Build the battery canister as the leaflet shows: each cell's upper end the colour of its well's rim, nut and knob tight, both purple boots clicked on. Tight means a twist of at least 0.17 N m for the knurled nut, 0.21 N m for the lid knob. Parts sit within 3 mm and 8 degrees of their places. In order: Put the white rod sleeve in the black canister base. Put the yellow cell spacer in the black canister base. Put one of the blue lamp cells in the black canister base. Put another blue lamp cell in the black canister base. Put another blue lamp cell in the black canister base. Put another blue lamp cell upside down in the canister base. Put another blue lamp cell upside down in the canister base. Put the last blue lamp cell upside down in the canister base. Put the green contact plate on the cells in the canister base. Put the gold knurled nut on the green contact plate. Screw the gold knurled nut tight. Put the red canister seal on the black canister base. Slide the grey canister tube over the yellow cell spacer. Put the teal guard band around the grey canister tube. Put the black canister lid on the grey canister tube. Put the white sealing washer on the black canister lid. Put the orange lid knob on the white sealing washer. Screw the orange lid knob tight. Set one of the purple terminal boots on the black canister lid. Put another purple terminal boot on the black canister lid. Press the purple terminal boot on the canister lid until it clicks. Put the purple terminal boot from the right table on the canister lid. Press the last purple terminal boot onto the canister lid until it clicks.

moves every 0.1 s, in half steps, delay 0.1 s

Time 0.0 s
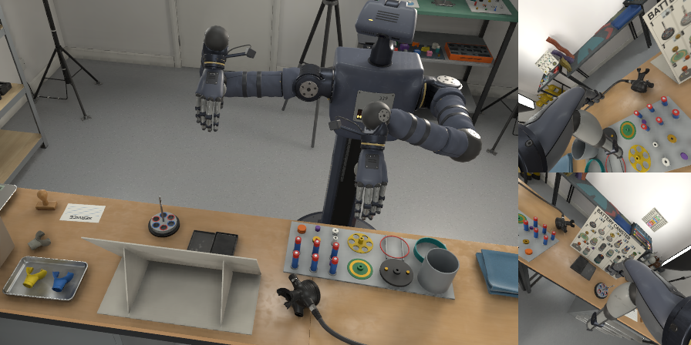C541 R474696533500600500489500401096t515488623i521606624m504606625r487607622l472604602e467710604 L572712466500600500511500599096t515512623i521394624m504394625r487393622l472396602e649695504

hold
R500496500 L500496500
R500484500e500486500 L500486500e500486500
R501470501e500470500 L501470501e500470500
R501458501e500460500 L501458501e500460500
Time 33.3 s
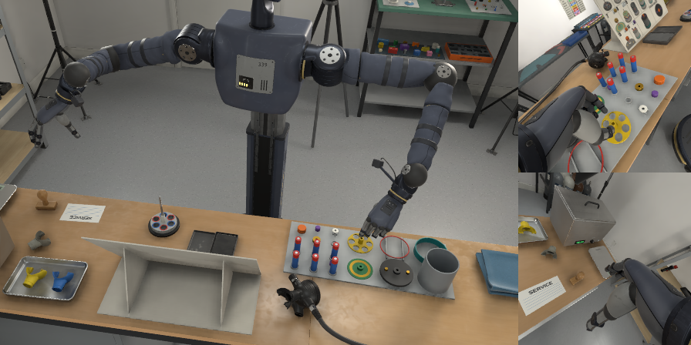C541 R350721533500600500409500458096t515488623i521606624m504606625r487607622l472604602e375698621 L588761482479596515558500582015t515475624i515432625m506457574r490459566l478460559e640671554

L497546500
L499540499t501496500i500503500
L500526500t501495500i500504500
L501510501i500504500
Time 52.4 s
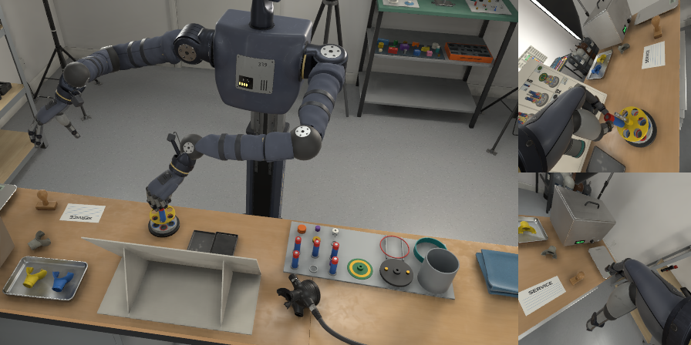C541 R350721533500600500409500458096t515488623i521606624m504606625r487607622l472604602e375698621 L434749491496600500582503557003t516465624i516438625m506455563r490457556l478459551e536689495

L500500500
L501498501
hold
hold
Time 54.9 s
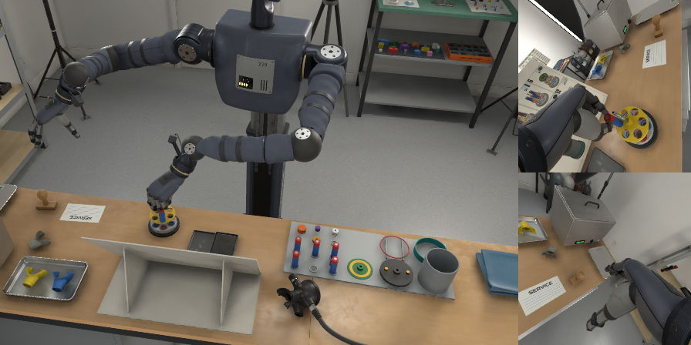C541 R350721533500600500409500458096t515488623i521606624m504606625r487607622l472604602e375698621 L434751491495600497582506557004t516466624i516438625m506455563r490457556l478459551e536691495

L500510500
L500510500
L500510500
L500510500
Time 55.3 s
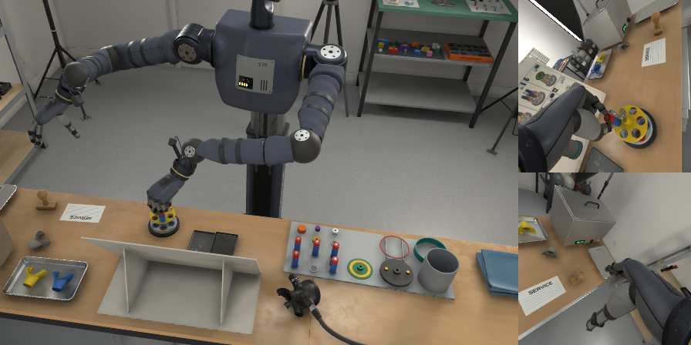C541 R350721533500600500409500458096t515488623i521606624m504606625r487607622l472604602e375698621 L434753491495600497582506557004t516466624i516438625m506455563r490457556l478459551e536692495

L500510500
L500510500
L500510500
L500510500
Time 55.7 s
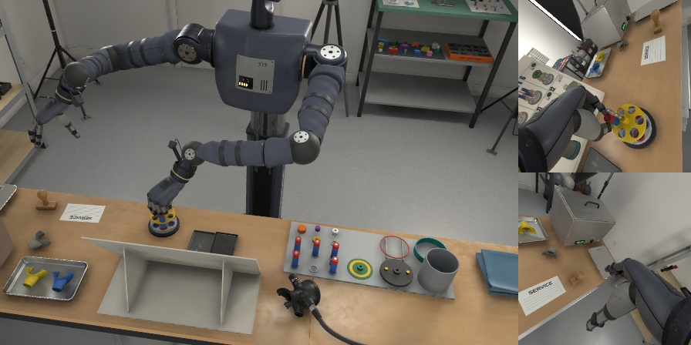C541 R350721533500600500409500458096t515488623i521606624m504606625r487607622l472604602e375698621 L434756491495600497582506557004t516466624i516438625m506455563r490457556l478459551e535694496

L500510500
L500510500e496500501
L500508500
hold
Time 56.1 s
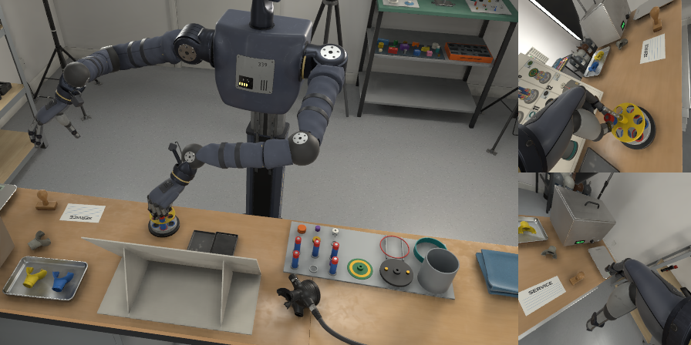C541 R350721533500600500409500458096t515488623i521606624m504606625r487607622l472604602e375698621 L434758491495600497582506557004t516466624i516438625m506455563r490457556l478459551e535695496

hold
L503500500
hold
Lt500492498i501508497
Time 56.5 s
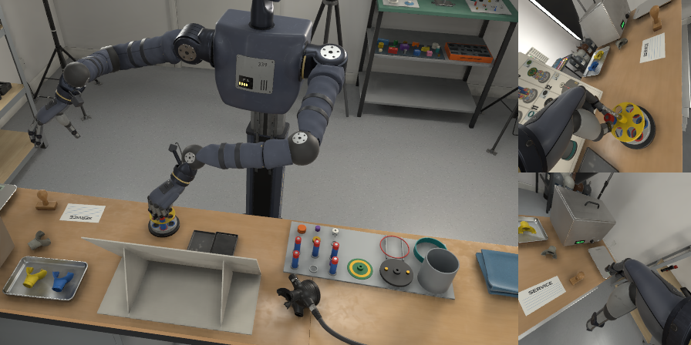C541 R350721533500600500409500458096t515488623i521606624m504606625r487607622l472604602e375698621 L434759491495600497582506557004t516466624i516438625m506455563r490457556l478459551e535695496

Lt501500500i500501500
Lt500501500i500498500
Lt500502500i500498500
hold
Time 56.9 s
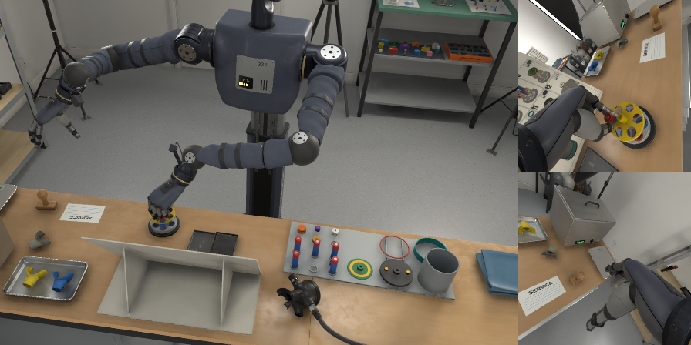C541 R350721533500600500409500458096t515488623i521606624m504606625r487607622l472604602e375698621 L434759491495600497582506557007t516468624i516436625m506455563r490457556l478459551e535695496

hold
Lt500502500m500500502r500501501l500501501
Lr500501502
Lm500501507r500502506l501502505
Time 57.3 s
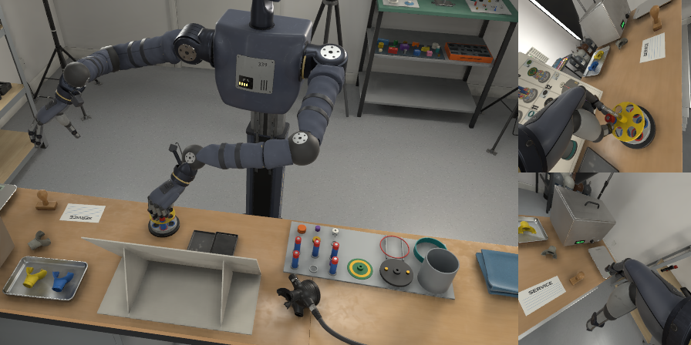C541 R350721533500600500409500458096t515488623i521606624m504606625r487607622l472604602e375698621 L434759491495600497582506557009t516469624i516436625m506456564r490458556l478459551e535695496

Lt500501500m500501504r500501504
Lm500502505r500501503
Lm500501504r500500502l500500502
Li499500500l500500502
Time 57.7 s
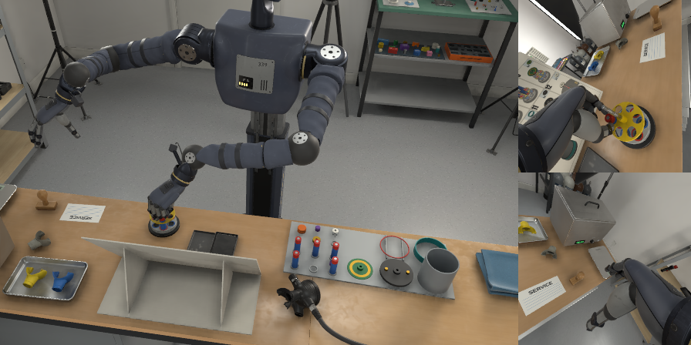C541 R350721533500600500409500458096t515488623i521606624m504606625r487607622l472604602e375698621 L434759491495600497582506557009t516470624i516436625m506458569r490459561l479461556e535695496

L503486500r500500502
L510464499m500499502r500500502l500500502
L537462494499502499500t499504500i500496500
L572478487r500500502l500500502e569478478
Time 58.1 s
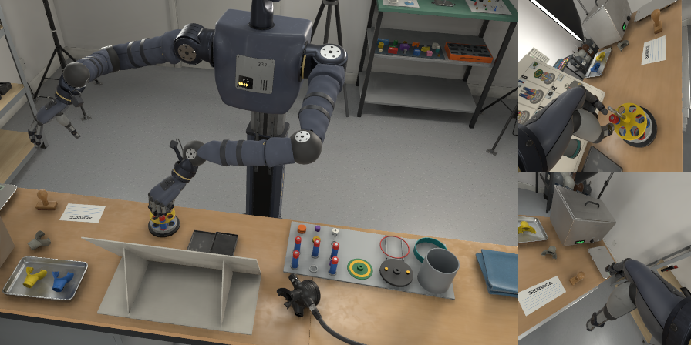C541 R350721533500600500409500458096t515488623i521606624m504606625r487607622l472604602e375698621 L436754491495600496582506557009t515470624i515435625m506457572r490459563l478461558e536693495

L597492483501504499500m500499502e592482480
L604496482i500499500r500500502e600484486
L603498483501504499500t500501500r500501501e601484493
L600500483501504499500e599484500
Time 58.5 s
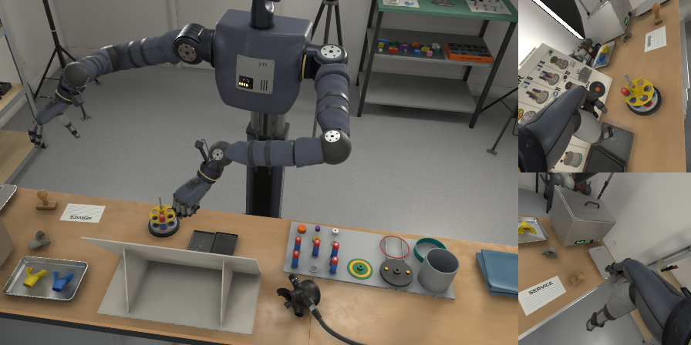C541 R350721533500600500409500458096t515488623i521606624m504606625r487607622l472604602e375698621 L457752487496600497583506555015t515474624i515431625m506456574r490459565l478461559e555689491

L600500483501504499500
L600498483501504499500
L600498483501504499500
L602498482501504499500
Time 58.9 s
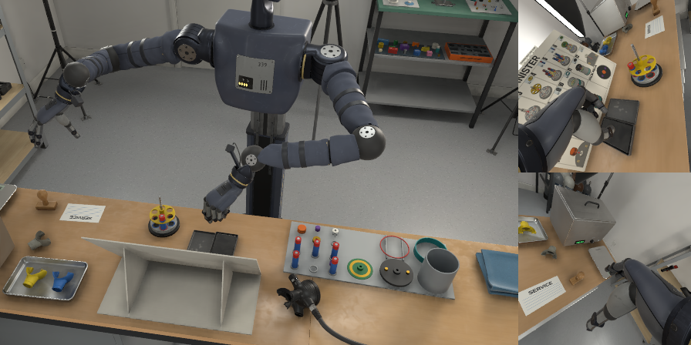C541 R350721533500600500409500458096t515488623i521606624m504606625r487607622l472604602e375698621 L479752483496600497585505552016t515475624i515431625m506456574r490460566l478461559e578686493

L602498482502504496500e589470530
L600498483502504496500e582466534
L599498484501506499500e580470541
L600498483e581472548
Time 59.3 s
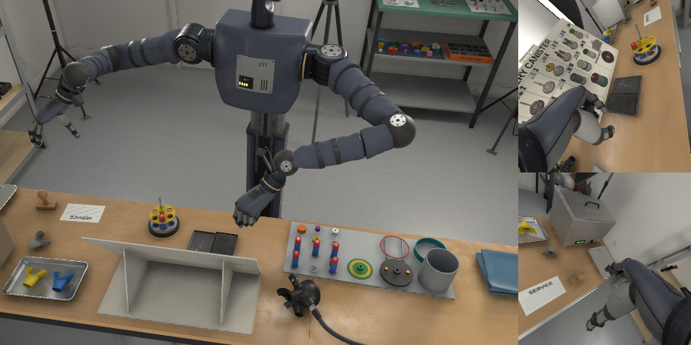C541 R350721533500600500409500458096t515488623i521606624m504606625r487607622l472604602e375698621 L502751479498600498587503549016t515475624i515431625m506456574r490460566l478461559e598680499

L602498482501504499500
L602500482501504499500
L602500482501504499500
L600498483500504497500
